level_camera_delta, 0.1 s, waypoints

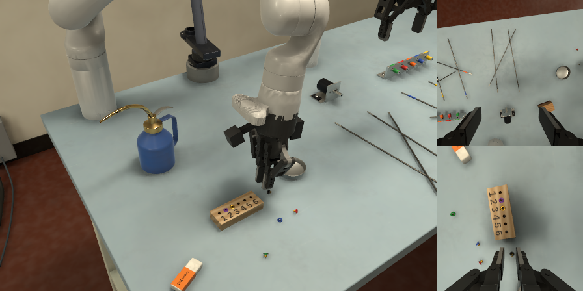R 90 519 565, -9 99 -13, -42 8 91, 19. L 372 310 771, 0 100 0, -90 0 -44, 85. Camera 577, 0 62 78, 100 0 0

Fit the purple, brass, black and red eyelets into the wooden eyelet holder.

R502510502510509493500 L500500501
